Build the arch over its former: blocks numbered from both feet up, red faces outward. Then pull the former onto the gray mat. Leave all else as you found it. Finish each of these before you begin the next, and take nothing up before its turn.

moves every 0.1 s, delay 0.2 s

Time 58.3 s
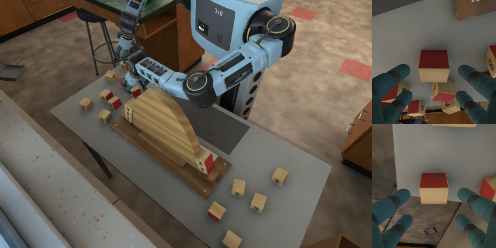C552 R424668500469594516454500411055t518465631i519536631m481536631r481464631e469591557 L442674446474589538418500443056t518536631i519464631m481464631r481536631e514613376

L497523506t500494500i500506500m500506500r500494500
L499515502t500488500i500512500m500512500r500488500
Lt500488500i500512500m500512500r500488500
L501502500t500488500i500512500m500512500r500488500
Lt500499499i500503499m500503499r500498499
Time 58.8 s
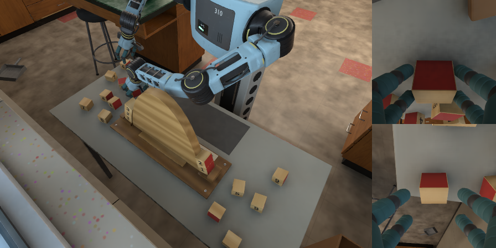C552 R424668500469594516454500411055t518465631i519536631m481536631r481464631e469591557 L440682448474589538418500443041t518528631i519471632m481471631r481529631e514617381

Lt500496498i500509497m500508498r500493498
Lt500492497i500514495m500513496r500488496
Lt500490497i500515496m500514496r500486496
Lt500491498
L501495500m500513497r500487497
L501486500
L502471499
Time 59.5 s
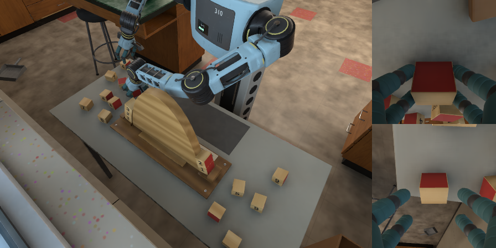C552 R424668500469594516454500411055t518465631i519536631m481536631r481464631e469591557 L440682449473589538418500443040t518528630i519472631m481472631r481528631e514617381

L503456498
L508446493500500499500
L517441484499499499500
L526440475498498498500
L534441468498498497500
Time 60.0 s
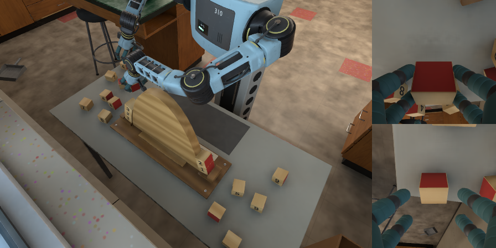C552 R424668500469594516454500411055t518465631i519536631m481536631r481464631e469591557 L441668447473589538418500442040t518528630i519472631m481472631r481528631e514610374

L538443463498497496500
L541444462498497496500
L541444461497497496500
L541444461497497496500
L542445460497497496500
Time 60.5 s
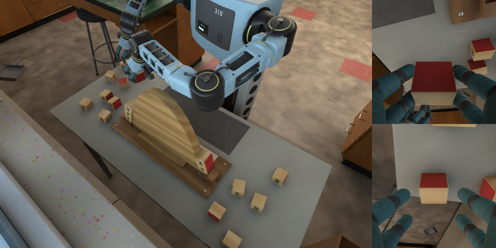C552 R424668500469594516454500411055t518465631i519536631m481536631r481464631e469591557 L455644433474590534421500439040t518528630i519472631m481472631r481528631e522599357

L544447459497497495500
L547452458496497495500
L550459456496497495500
L554468454496497496500
L557476452497497496500e559487473
